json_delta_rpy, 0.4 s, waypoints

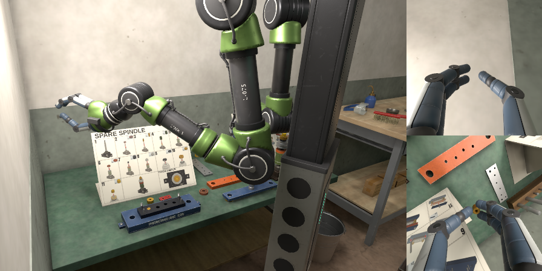R 304 -414 963, 24 20 -95, 79 53 31, 6, tips 0 -11 145, 12 11 146, -12 12 146. L 510 354 1236, 95 30 5, 4 1 -100, 15, tips 0 16 145, 12 -15 146, -12 -16 146. Base. Camera -227 832 1489, 47 -81 -37, -86 -51 4

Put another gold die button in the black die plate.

{"right": {"position": {"x": 82.6, "y": 140.0, "z": 23.8}, "rotation": {"roll": 3.3, "pitch": -12.0, "yaw": -6.4}, "grip": 0.02, "thumb": {"thumb_x": 0.0, "thumb_y": 1.3, "thumb_z": -0.5}, "index": {"index_x": 0.0, "index_y": -1.5, "index_z": -0.6}, "middle": {"middle_x": 0.0, "middle_y": -1.5, "middle_z": -0.9}}, "left": {"position": {"x": -0.1, "y": 0.2, "z": 0.0}, "thumb": {"thumb_x": 0.0, "thumb_y": -0.1, "thumb_z": 0.0}, "index": {"index_x": 0.0, "index_y": -0.3, "index_z": -0.2}, "middle": {"middle_x": 0.0, "middle_y": -0.3, "middle_z": -0.4}}, "base": {"forward": 0.2, "left": -0.1, "turn_left": 0.0}}
